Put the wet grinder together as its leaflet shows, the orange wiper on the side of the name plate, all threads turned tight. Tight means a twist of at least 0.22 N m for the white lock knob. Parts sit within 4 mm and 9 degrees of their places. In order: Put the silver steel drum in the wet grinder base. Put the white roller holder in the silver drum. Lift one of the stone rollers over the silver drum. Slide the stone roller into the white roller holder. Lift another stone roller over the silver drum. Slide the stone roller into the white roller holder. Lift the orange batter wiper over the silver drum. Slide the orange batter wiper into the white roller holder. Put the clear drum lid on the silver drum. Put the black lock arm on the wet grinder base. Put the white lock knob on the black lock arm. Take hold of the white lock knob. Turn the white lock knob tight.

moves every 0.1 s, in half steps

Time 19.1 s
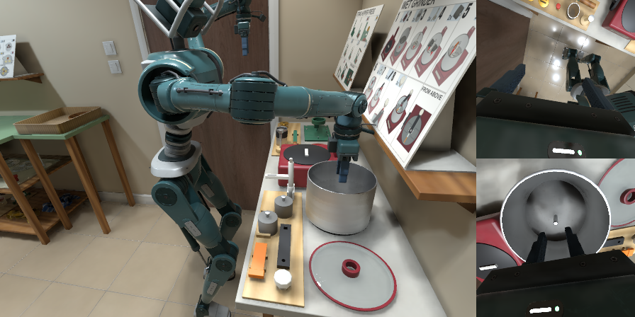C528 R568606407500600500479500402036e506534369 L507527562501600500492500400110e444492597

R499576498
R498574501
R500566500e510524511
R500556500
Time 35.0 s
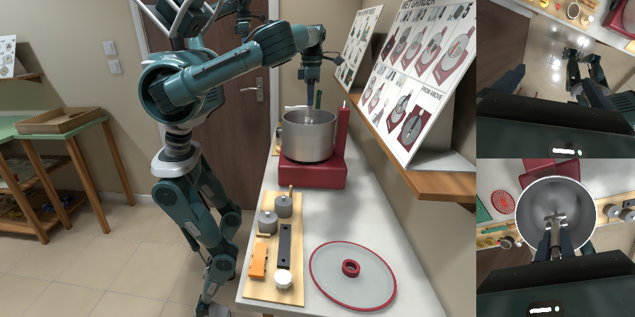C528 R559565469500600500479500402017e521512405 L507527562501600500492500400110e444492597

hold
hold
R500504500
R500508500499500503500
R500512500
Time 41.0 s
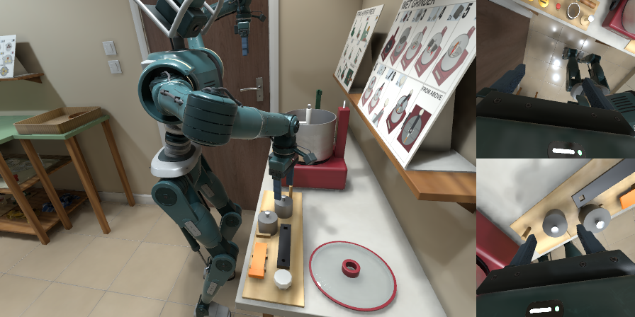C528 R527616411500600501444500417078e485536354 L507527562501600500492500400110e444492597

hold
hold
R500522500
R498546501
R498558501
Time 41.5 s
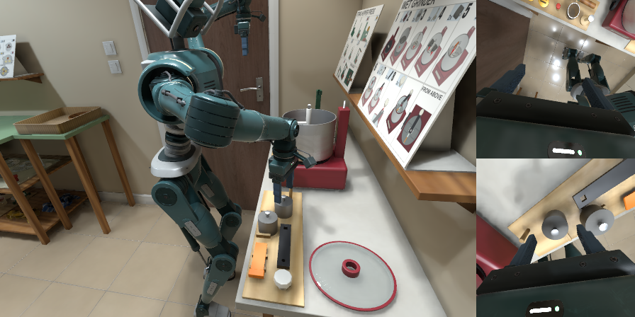C528 R527621411500600501444500417078e487538355 L507527563501600500492500400110e444492597

R500558500
R500550500
R500536500499500498500
R500518500
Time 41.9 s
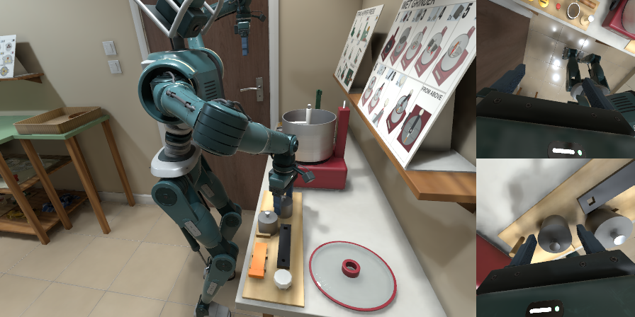C528 R527631411500600500444500417078e489542356 L507527562501600500492500400110e444492597

hold
hold
R500500500500500500460
R500500500500500500460e503494501
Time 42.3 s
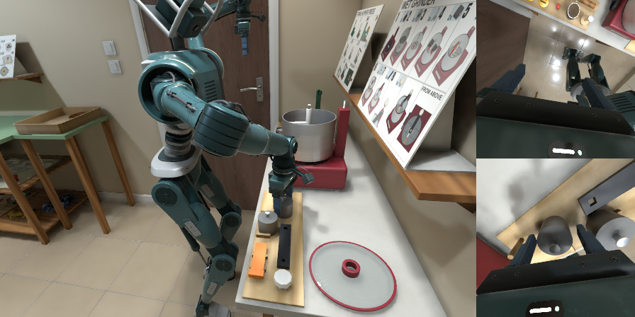C528 R527632411500600500444500417073e490543356 L507527562501600500492500400110e444492597

R500500500500500500460
R500498500500500500460
R500500500500500500460
R500500500500500500490
R500500500500500500490
R500500500500500500490
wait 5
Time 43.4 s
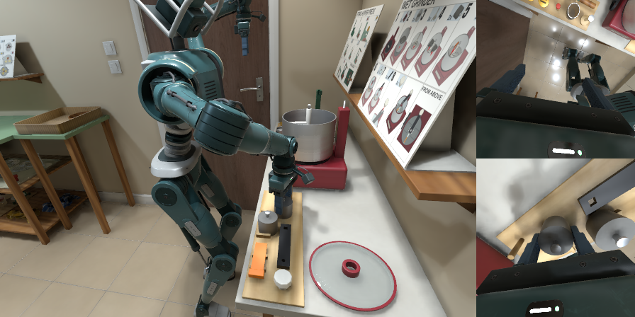C528 R527632411500600500444500417057e490542357 L507527562501600500492500400110e444492597

L501502502497498499500
L502504504492494497500
L505504506487488497500e498526519
L508506507483484497500e502536526
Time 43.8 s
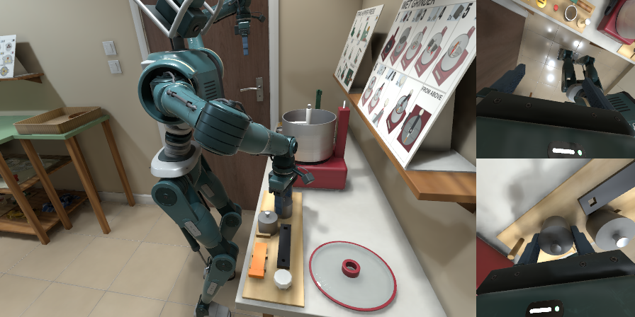C528 R527632411500600500444500417057e490542357 L508528563503600493498493400110e443495600

L511510508478482496500e504546530
L514514506471480496500e506558535
L520516504469476500500e514566538
L524518499465476502500e523574538
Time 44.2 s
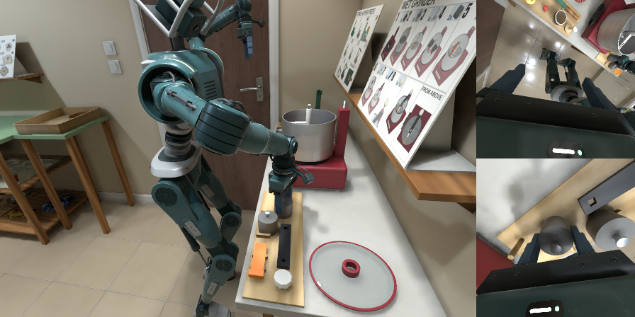C528 R527632411500600500444500417057e490542357 L511531565507597476511475404110e445507607

L529520492464476505500e531578536
L534520483462478508500e547580530
L540520473463482512500e556580526
L543518461465486515500e570576519
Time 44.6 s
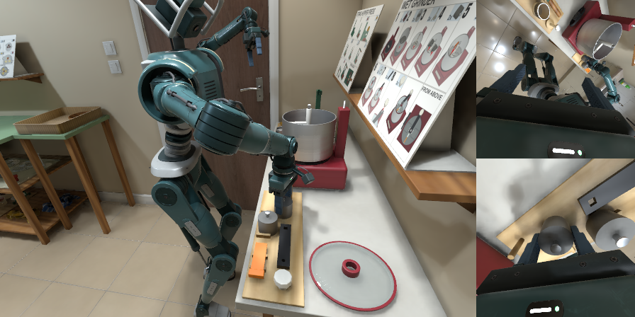C528 R527632411500600500444500417057e490542357 L519535560507585448530448420110e454524613

L545512448467488519500e584570511
L545508435471492523500
L545504424479496524500e605546490
Re504496500 L542498414486498525500e606530480
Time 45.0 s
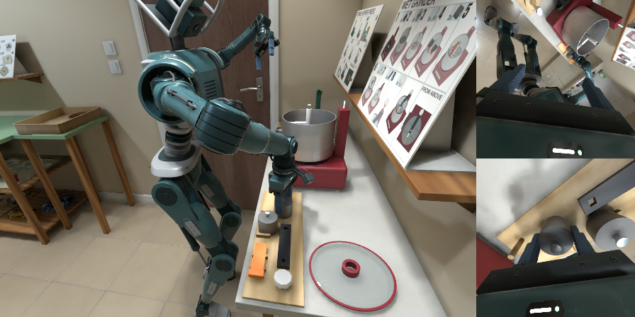C528 R527632411500600500444500417057e490542357 L529536546496574433543440432110e474537614

L536492406491500527500
Re502500499 L527488402500500527500e605496460
Re499500498 L519490401505500524500e594474455
L511486402513500521500e587464450
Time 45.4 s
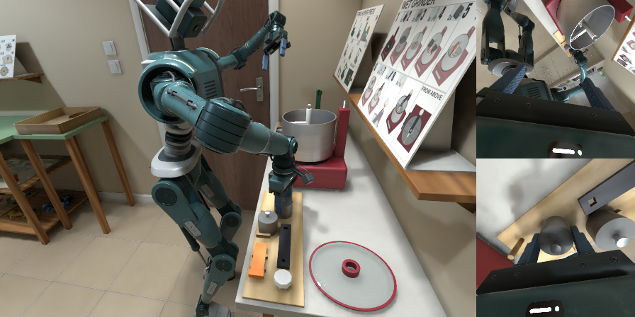C528 R527632411500600500444501417057e490541357 L534534525481572434554451431110e497537606

L504488406518500518500e581456443
L498490411521498514500e568450443
L494494420521496512500e555450445
L492498430521494507500e544452449
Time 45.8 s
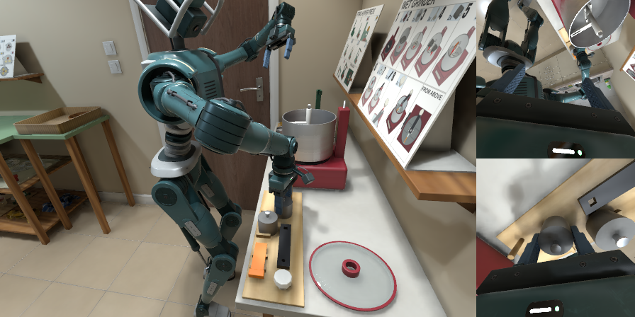C528 R527632411500600500444500417057e490541357 L534532507474580446559469426110e513527593

L493500441522494504500e534452452
L494500452521492503500e525454456
L494500461519492502500e517458462
L494502470513494500500e512468470
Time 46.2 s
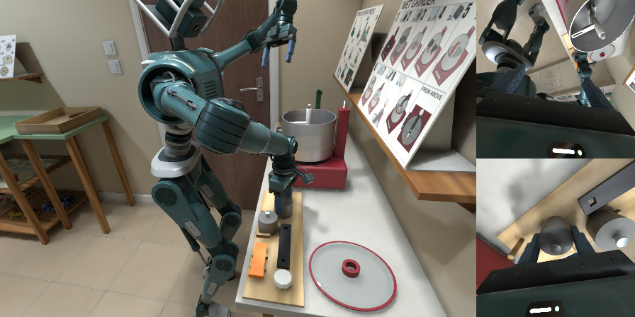C528 R527632411500600500444500417057e490541357 L532533497475587457564481425110e519517583

L496502479509496500500e507478479
L499500489506498499500e504486487
L500500496
hold
